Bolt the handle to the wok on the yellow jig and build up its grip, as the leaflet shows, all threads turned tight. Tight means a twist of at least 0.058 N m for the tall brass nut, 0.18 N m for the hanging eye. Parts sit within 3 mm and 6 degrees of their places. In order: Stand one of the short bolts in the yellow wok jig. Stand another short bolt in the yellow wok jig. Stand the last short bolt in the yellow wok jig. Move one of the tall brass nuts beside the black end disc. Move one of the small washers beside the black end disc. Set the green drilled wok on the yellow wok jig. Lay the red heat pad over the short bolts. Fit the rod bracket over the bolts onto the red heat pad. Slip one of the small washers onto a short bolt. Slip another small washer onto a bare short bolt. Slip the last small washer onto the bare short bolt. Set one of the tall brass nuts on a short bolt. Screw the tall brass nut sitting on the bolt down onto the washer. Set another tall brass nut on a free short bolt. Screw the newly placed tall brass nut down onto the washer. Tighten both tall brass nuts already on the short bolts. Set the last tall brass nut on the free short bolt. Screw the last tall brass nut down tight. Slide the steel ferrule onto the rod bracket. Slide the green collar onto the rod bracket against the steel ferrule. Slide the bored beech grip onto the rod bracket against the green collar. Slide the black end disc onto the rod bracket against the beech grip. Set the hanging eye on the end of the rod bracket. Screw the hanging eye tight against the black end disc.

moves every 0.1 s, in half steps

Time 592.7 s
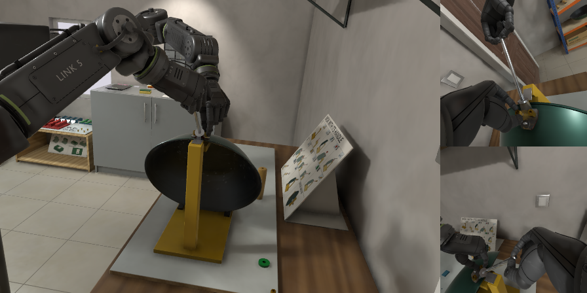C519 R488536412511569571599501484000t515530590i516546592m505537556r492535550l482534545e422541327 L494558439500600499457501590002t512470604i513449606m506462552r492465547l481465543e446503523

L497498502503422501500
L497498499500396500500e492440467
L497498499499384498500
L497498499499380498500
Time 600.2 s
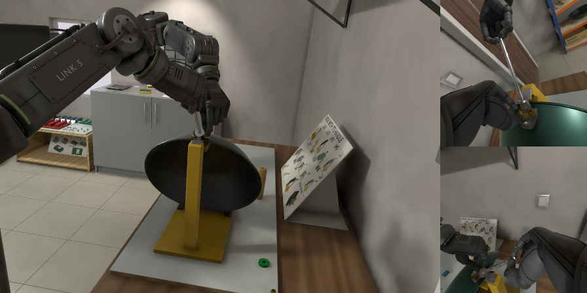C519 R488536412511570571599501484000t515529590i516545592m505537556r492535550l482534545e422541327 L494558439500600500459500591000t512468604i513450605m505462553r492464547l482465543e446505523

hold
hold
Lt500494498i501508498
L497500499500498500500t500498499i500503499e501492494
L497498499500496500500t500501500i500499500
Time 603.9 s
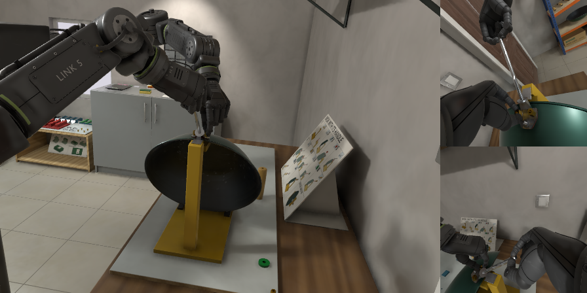C519 R488536412511569571599501484000t515529590i516545592m505537556r492535550l482534545e422541327 L494559439500600499460501592000t511468604i513450604m506462553r491464547l482465543e446504523

hold
Lt502493498i501508498
L496498501502498499500t500498499i500503499
L496498501502496499500t500501500i500499500
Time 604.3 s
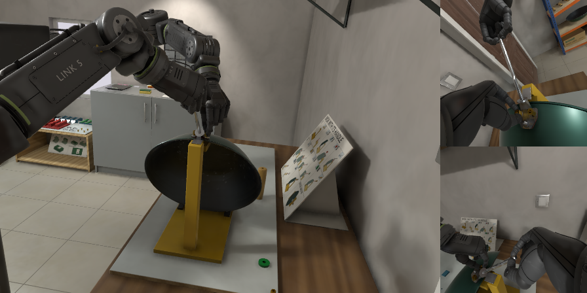C519 R488536412511569571599501484000t515529590i516545592m505537556r492535550l482534545e422541327 L494558440500600500460500592000t511468604i513450605m506462553r491464547l482465543e446504523

L497498499502494499500
L497498499500488500500i500501500
L497498499500456500500
L497498502501422502500
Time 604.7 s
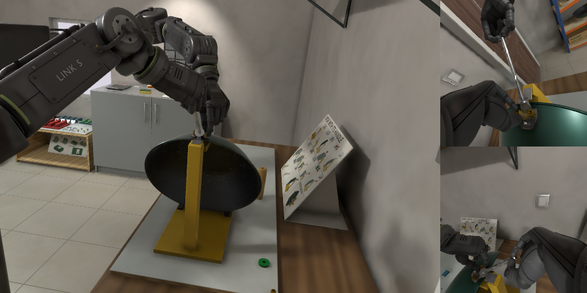C519 R488536412511569571599501484000t515529590i516545592m505537556r492535550l482534545e422541327 L494559440500600500452500588001t511470604i513449605m506463553r491464547l482465543e445501523

L496496501500396500500e491440468
L497496499499386498500i500502499
L497498499499380498500
L500498500499386498500i501503499
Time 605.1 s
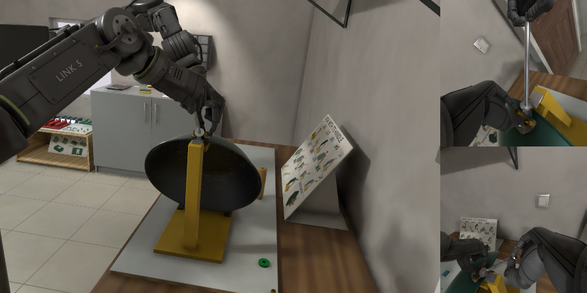C519 R487536411511569571599501484000t515529590i516545592m505537556r492535550l482534545e422541327 L494558439499600501414499551002t511470604i513448605m506463553r491464547l482465543e444492516

L499498503499418498500i501503499
L498496501499456498500t500499500i501504499
hold
Li500503499
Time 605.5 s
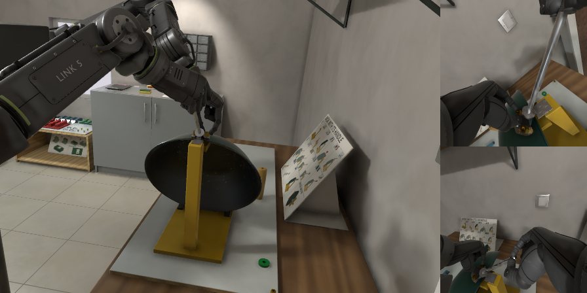C519 R488536411511569571599501484000t515529590i516545592m505537556r492535550l482534545e422541327 L494558440500600500400500508001t511470604i514449605m506463553r491464547l482465543e446489510

hold
hold
Lt502497499i500501500m499501509r500503508l501502507
L497500499t503492498i501505499m499501507r500502506l501502505
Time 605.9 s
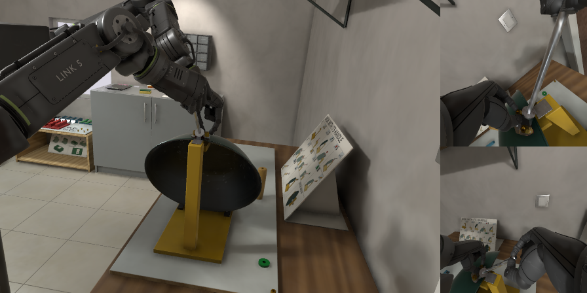C519 R488536411511569571599501484000t515529590i516545592m505537556r492535550l482534545e422541327 L494558440500600500400500508000t511469604i513449605m505464557r492466551l482466546e446489510

L496502501t502496499i500502500m500500503r500501503l500501503
Li500503499r500499498l500500499
L498502501500516500500i500504499e498502508
L498502501500544500500t500497500m500500499l500500498
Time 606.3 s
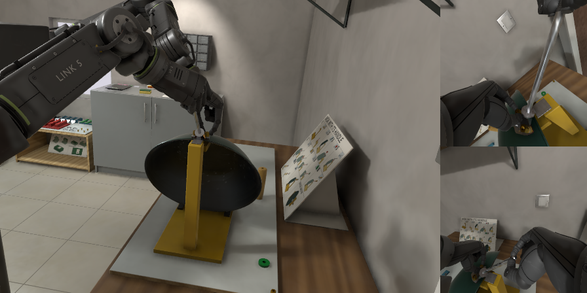C519 R488536411511569571599501484000t515529590i516545592m505537556r492535550l482534545e422541327 L494558439500600500400500510000t512468604i513449605m506463558r492465551l482467547e446489510

L498500501500570500500t500497499m500500499r500500499
L498500501499586498500t500496499i501505499e491530552
L498500501499590498500t500495498i501507498m500500498r500500499l500499499
L498500501499592498500t500494498i501508497r500499498
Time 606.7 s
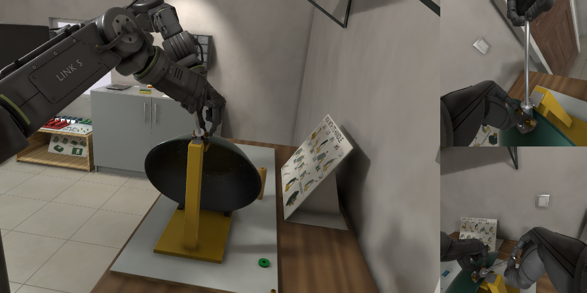C519 R488536412511569571599501484000t515529590i516545592m505537556r492535550l482534545e422541327 L494559440500600500418499557000t512468604i513449605m506463556r492465550l482466545e444493518

L497500499499592498500t500493498i501509497m500500498l500499499
L497498499499592498500t501492498i502510497m500500498r500499498l500499498
L497498499499578498500t501491497i502511496
Lm500499498
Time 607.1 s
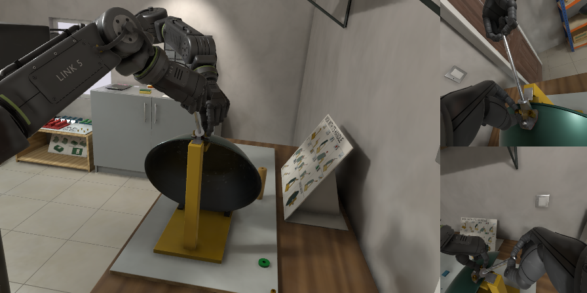C519 R488536412511569571599501484000t515529590i516545592m505537556r492535550l482534545e422541327 L494559440500600500451500587000t511468604i513450605m506463554r492464548l481465543e445502523

L497500499499522498500r500500499
Lt502491497
L496500501500502500500
hold
hold
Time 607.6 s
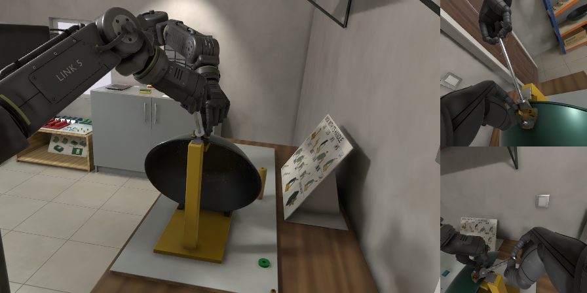C519 R488536412511569571599501484000t515529590i516545592m505537556r492535550l482534545e422541327 L494559439500600500460500592000t510468604i513450604m506462553r492464547l481465543e446505523

L496498501500498500500t502493498i501507498
Lt500498499i500502499
L496496501500496500500t500501500i500499500
L497496499500488500500
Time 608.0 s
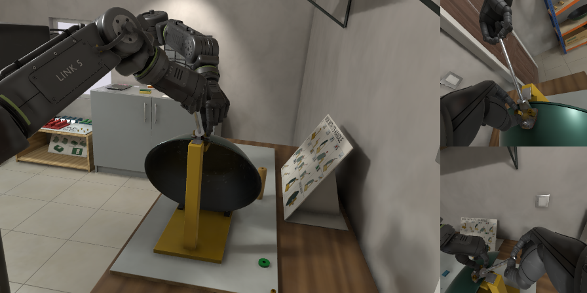C519 R488536412511569571599501484000t515529590i516545592m505537556r492535550l482534545e422541327 L494558439500600500458500591001t510469604i513448605m506462553r492464547l481465543e446504523

L497496499500456500500e491458487
L497498499500420500500
L496498501500396500500e491434465
L496498501500386500500
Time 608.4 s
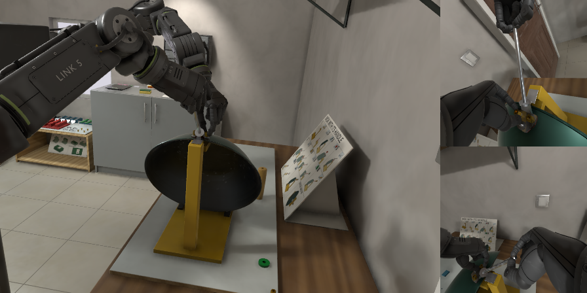C519 R487536411511569571599501484000t515529590i516545592m505537556r492535550l482534545e422541327 L494559440499600501423499564002t510469604i513448605m506462553r492464547l481465543e444496521

L498498501499382498500
L500496500499386498500i500502499
L501496502499418498500i500503499
L498496501501454497500i500503499
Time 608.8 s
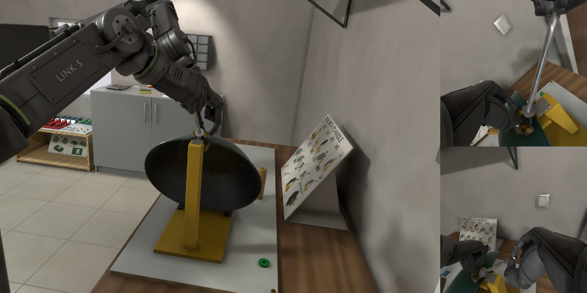C519 R488536411511569571599501484000t515529590i516545592m505537556r492535550l482534545e422541327 L494558440500600500401500512002t510470604i513449604m506462553r492464547l481465543e446490511

hold
Li500502500
hold
hold
Lt503496501i500497501m499501510r500502508l501502507
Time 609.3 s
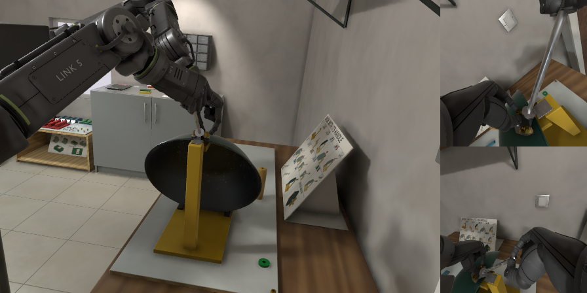C519 R488536411511569571599501484000t515529590i516545592m505537556r492535550l482534545e422541327 L494558440500600501400500507001t510470604i513449605m506462553r492464547l481465543e446489509

hold
L498502501t502500500i500499500
Rt501504499i500497498 Lt501496498i500506499m500500502r500500502
Lt501492496i501510497m500500497r500500498l500500498
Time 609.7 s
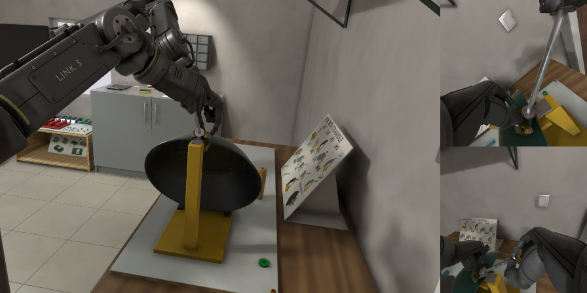C519 R488536411511569571599501484000t515529590i516545592m505537556r492535550l482534545e422541327 L494558440500600501400500507000t512468605i513447605m505463562r492466555l482467550e446489509

Lt502490496i502511497
hold
Lt501489496i501510496m500500497r500500498l501500498
L497500499498516501500r500500498
